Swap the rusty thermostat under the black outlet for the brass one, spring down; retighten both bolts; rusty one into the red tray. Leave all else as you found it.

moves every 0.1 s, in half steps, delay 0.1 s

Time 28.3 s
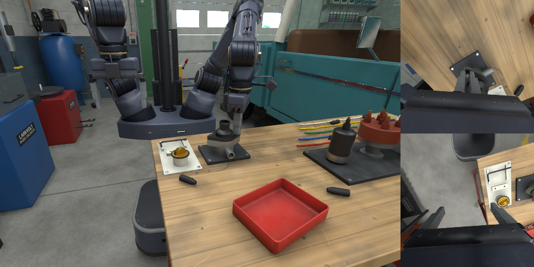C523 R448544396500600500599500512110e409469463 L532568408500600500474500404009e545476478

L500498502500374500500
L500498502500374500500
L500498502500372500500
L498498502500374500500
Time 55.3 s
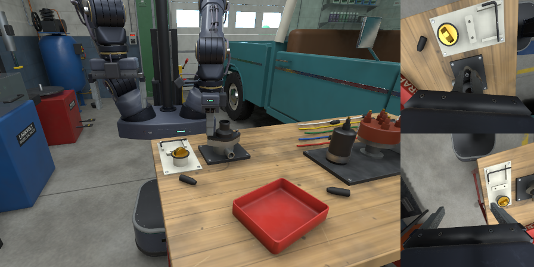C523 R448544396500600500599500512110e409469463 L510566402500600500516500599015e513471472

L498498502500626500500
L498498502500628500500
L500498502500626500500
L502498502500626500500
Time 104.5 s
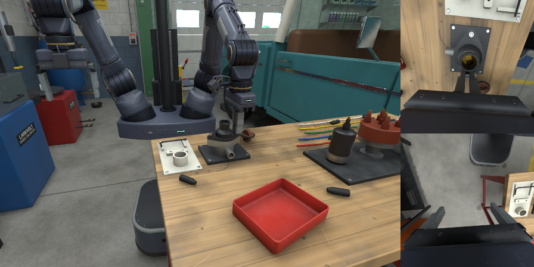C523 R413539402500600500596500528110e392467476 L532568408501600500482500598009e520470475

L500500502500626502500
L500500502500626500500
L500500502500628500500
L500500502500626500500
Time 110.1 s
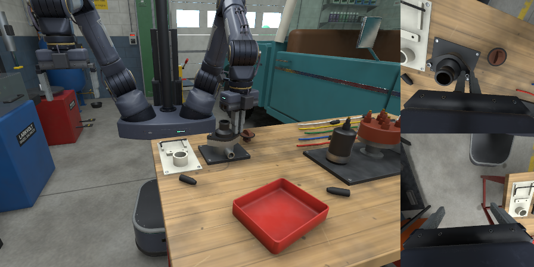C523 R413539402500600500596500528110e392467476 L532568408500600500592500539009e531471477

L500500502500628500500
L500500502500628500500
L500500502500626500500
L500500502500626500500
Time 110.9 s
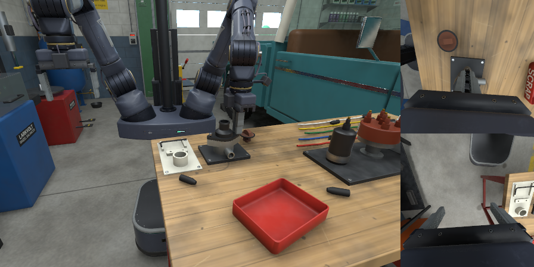C523 R413539402500600500596500528110e392467476 L532568408500600500517500402009e541474478

L500498502500576500506
L500498502500530500500
hold
hold
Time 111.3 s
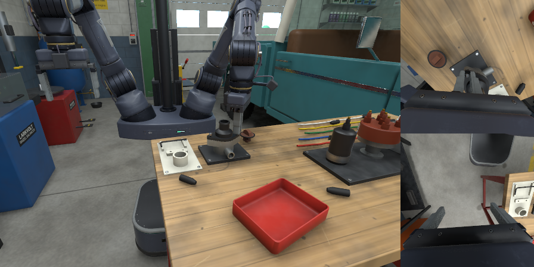C523 R413539402500600500596500528110e392467476 L532568408500600500462500407019e543475478

hold
hold
hold
L500494502500450500500
L500488502500400500500
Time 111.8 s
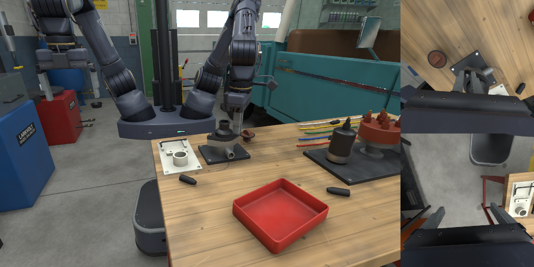C523 R413539402500600500596500528110e392467476 L532568408500600500464500407015e543475478

L500486502498374500500
L502488502500372500500
L504494502500372500500
L506498502500372500500
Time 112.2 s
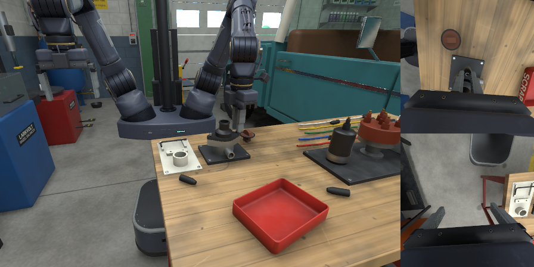C523 R413539402500600500596500528110e392467476 L532566408500600500548500412015e540473479

L504498504500374500500
L502498502500374500500e472492496
L500498502500374500500
L498500502500374500500
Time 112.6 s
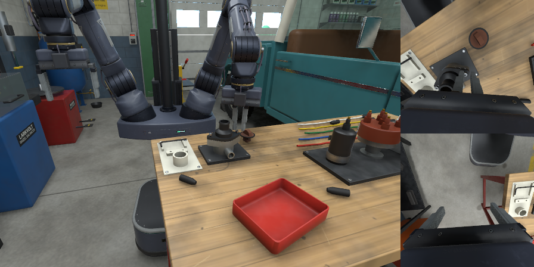C523 R413539402500600500596500528110e392467476 L533566408500600500599500483015e535471479

L500498502500374500500
L500498502500374500500
L500498502500374500500
L500500502500372500500
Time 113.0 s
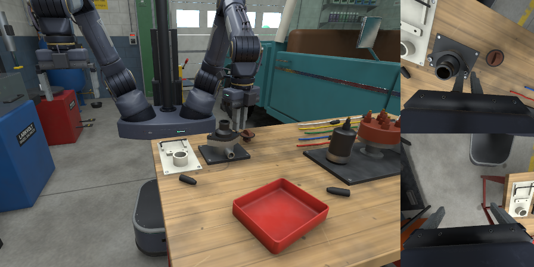C523 R413539402500600500596500528110e392467476 L533565408500600500575500566015e530470478

L496502500500372500500
L494506500500374500500
L494510500500372500500
L496512502500374500500
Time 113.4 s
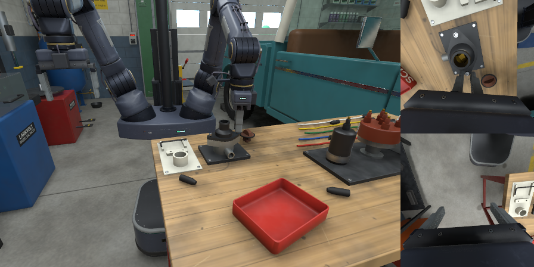C523 R413539402500600500596500528110e392467476 L532567408500600500495500600015e524470477

L498508502500372500500
L500502502500380500485
L500498502498422500500
L500498502498470500500
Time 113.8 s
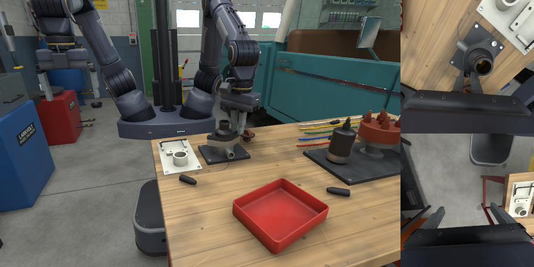C523 R413539402500600500596500528110e392467476 L532568408500600500422499562015e517470474

hold
hold
hold
L500498502500508500500
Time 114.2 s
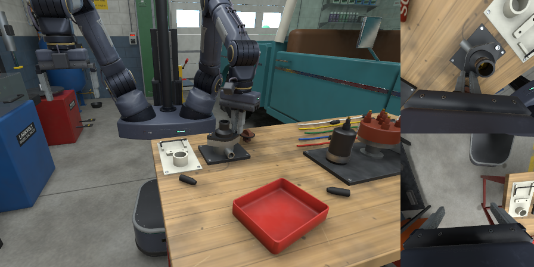C523 R413539402500600500596500528110e392467476 L532568408500600500418500558009e515470474

L500498502500550500500
L500500502500596500500
L500500502500624500500
L500500502500624500500
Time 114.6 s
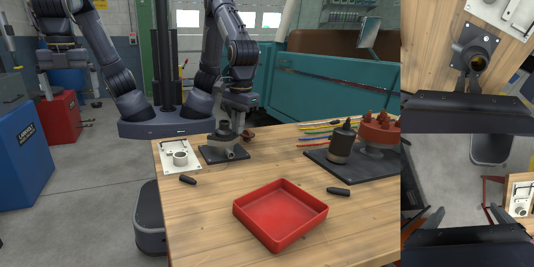C523 R413539402500600500596500528110e392467476 L532568408500600500451500587009e519470475

L500500502500628500500
L500500502500626500500
L500500502500626500500
L500500502500626500500
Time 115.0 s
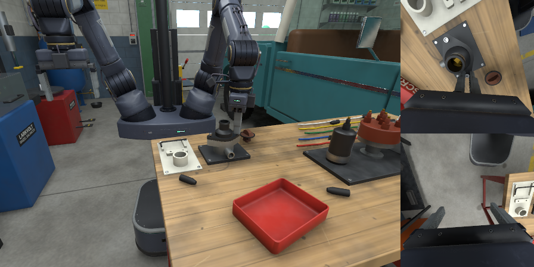C523 R413539402500600500596500528110e392467476 L532568408500600500537500593009e526470476

L500500502500628500500
L500500502500628500500
L500500502500628500500
L500500502500628500500
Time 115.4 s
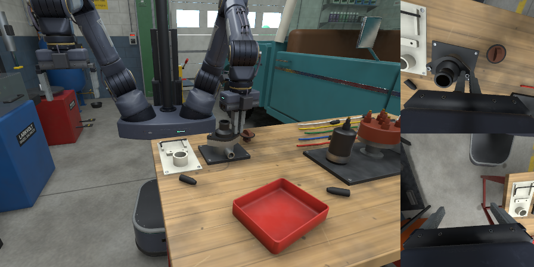C523 R413539402500600500596500528110e392467476 L532568408500600500596500528009e532471477

L500500502500626500500
L500500502500626500500
L500500502500626500500
L500500502500626500500
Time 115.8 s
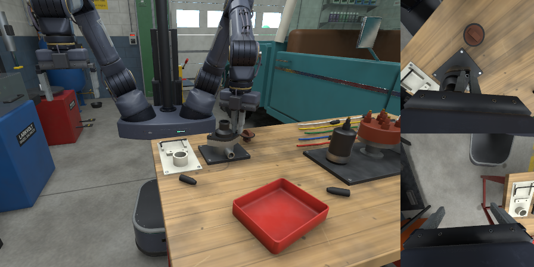C523 R413539402500600500596500528110e392467476 L532568408500600500582500443009e537473477

L500500502500626500500
L500498502500626500500
L500498502500626500500
L500498502500618500510
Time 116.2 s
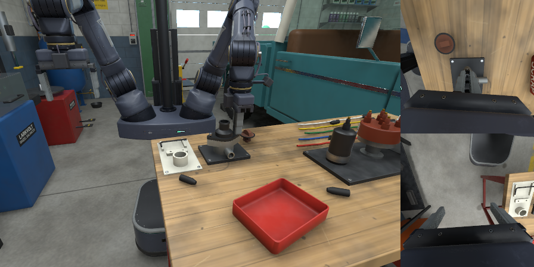C523 R413539402500600500596500528110e392467476 L532568408500600500507500400009e541474478

L500498502500578500506
L500498502500532500500
hold
hold
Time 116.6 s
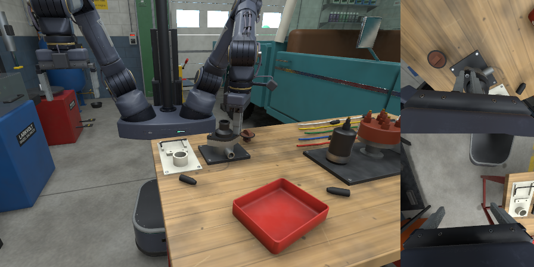C523 R413539402500600500596500528110e392467476 L532568408500600500461500408019e544475478

hold
L500498502500490500500
L500494502500450500500
L500488502498404500500
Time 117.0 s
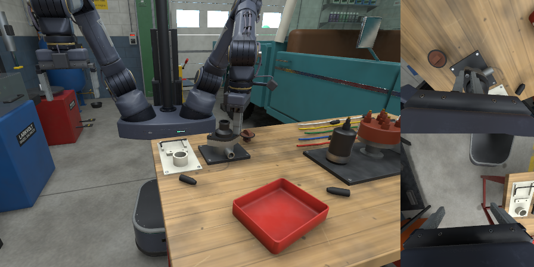C523 R413539402500600500596500528110e392467476 L532568408500600500467501406015e544475478

L500486502498380500500
L502488502500374500500
L506494502500370500500e474490498
L506498502500374500500
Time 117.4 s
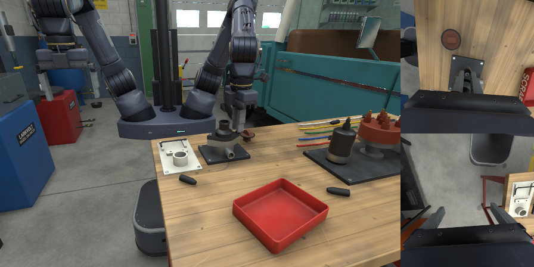C523 R413539402500600500596500528110e392467476 L532566408500600500549500413015e540473479

L504498504500374500500
L502498502500372500500
L500500502500372500500
L498500502500372500500
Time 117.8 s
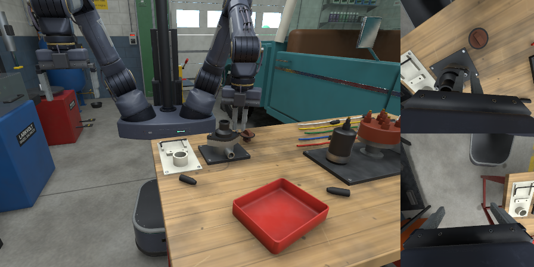C523 R413539402500600500596500528110e392467476 L533566408500600500598500482015e536472479

L500498502500372500500
L500498502500374500500
L500498502500374500500
L498500502500372500500
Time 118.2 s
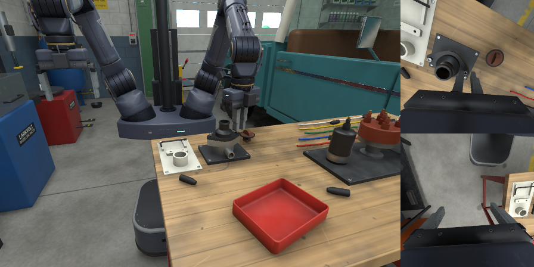C523 R413539402500600500596500528110e392467476 L533566409500600500575500566015e531471478

L496502500498372500500
L494506500498372500500
L494510500500370500500
L496512502500372500500
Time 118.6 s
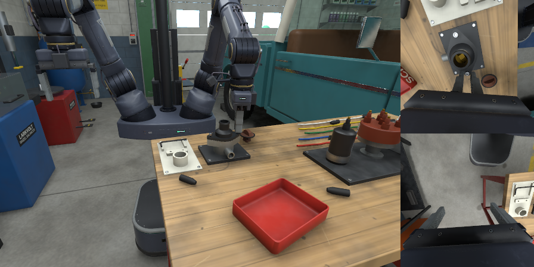C523 R413539402500600500596500528110e392467476 L532567408500600500495500600015e525470477

L498506502500374500500
L500502502500382500485
L500498502500422500500
hold
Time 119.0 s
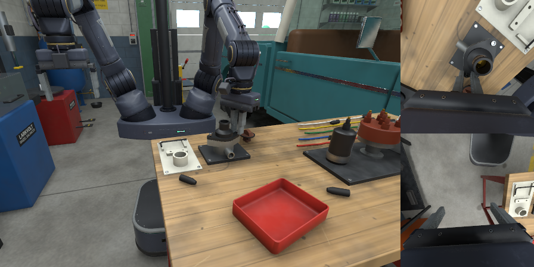C523 R413539402500600500596500528110e392467476 L532568408500600500422500562015e518470475

hold
L500500502500500500500
hold
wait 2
L500500502500550500500
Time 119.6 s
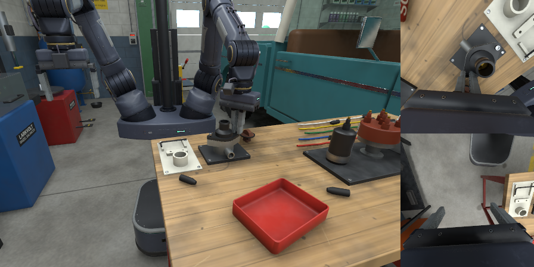C523 R413539402500600500596500528110e392467476 L532568408500600500418500558009e517470474

L500500502500600500500
L500500502500624500500
L500500502500628500500
L500500502500626502500
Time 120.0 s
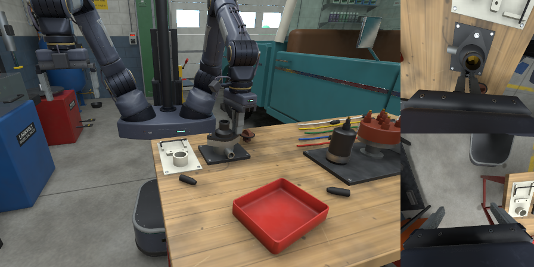C523 R413539402500600500596500528110e392467476 L532568408501600500471500596009e522470475

L500500502500628502500
L500500502500628500500
L500500502500626500500
L500500502500626500500
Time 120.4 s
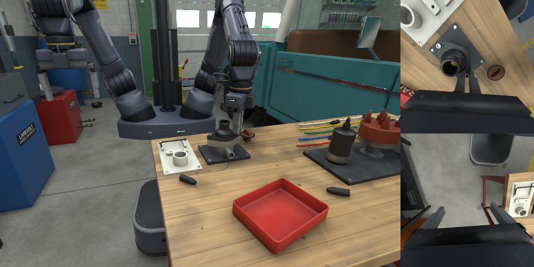C523 R413539402500600500596500528110e392467476 L532568408500600500557500582009e528471476

L500500502500628500500
L500500502500626500500
L500500502500628500500
L500500502500626500500
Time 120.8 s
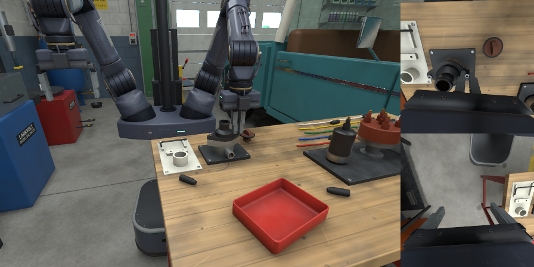C523 R413539402500600500596500528110e392467476 L532568408500600500600500507009e534472477

L500500502500628500500
L500500502500628500500
L500500502500628500500
L500500502500628500500
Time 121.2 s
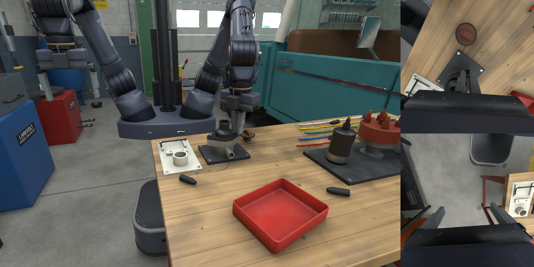C523 R413539402500600500596500528110e392467476 L532568408500600500568500426009e539473478

L500500502500628500500
L500500502500626500500
L500500502500618500510
L500500502500580500506
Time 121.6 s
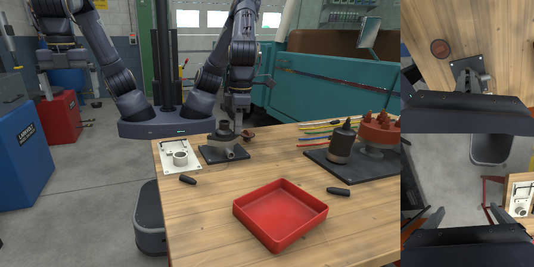C523 R413539402500600500596500528110e392467476 L532568408500600500485500401009e543475478

hold
hold
L500496502500492500500
L500492502500450500500
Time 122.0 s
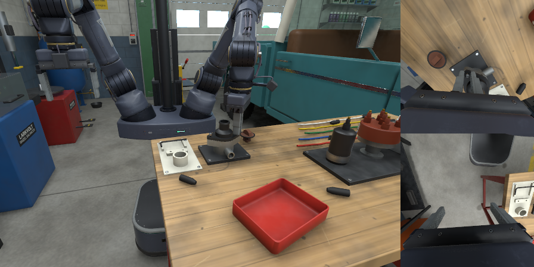C523 R413539402500600500596500528110e392467476 L532568408500600500462500407015e545476478

L500488500500404500500
L500488502500380500500
L502488502500372500500
L504492504500370500500
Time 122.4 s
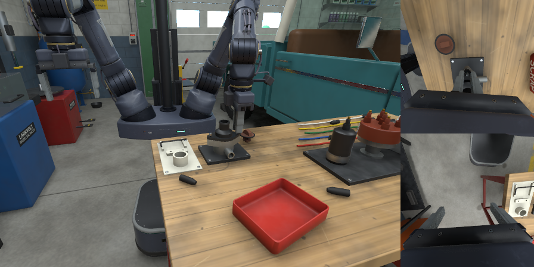C523 R413539402500600500596500528110e392467476 L532567408500600500526500403015e542474478

L506496502500370500500
L504500502500372500500
L502500502500372500500
L500498502500372500500e470492496
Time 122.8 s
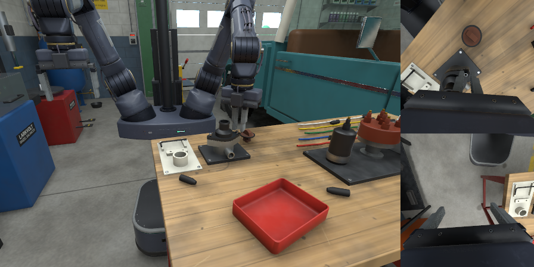C523 R413539402500600500596500528110e392467476 L533566408500600500592500461015e538472479

L500498502500374500500
L500498502500374500500
L500500502500372500500
L500498502500372500500
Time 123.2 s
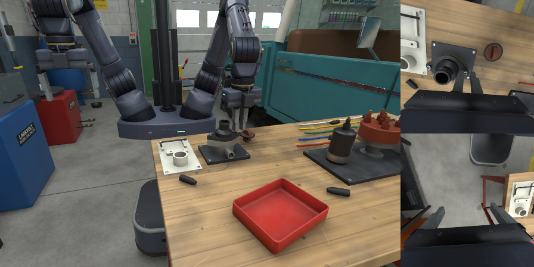C523 R413539402500600500596500528110e392467476 L533566408500600500588500547015e533471478

L498500502500372500500
L498502502500374500500
L494506502500374500500
L494508500500372500500
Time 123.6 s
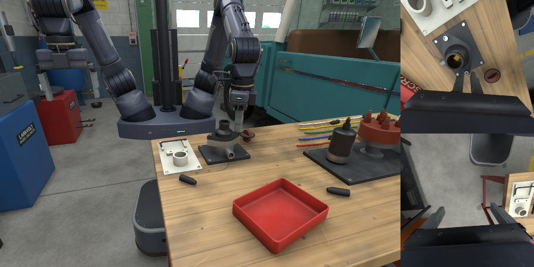C523 R413539402500600500596500528110e392467476 L533566408500600500518500598015e527470477

L496510500500372500500
L498508502500372500500
L500502502500380500485
L500500502500422500500
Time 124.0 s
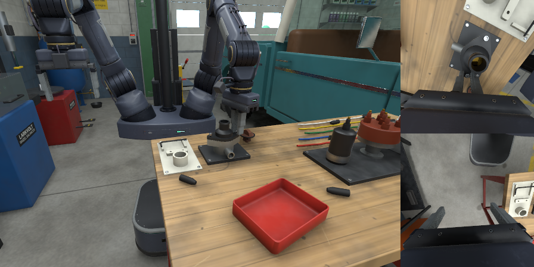C523 R413539402500600500596500528110e392467476 L532568408500600500434500575015e521470475

hold
L500498502500496500500
L500498502
hold
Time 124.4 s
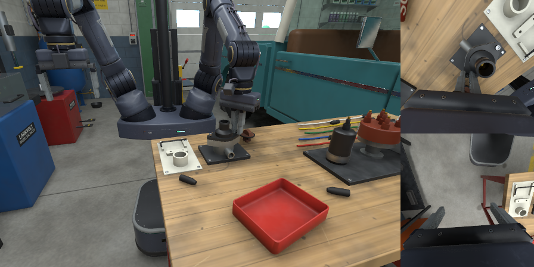C523 R413539402500600500596500528110e392467476 L532568408500600500418500558009e517470474

L500498502500508500500
L500498502500550500500
L500498502500596500500
L500498502500622500500
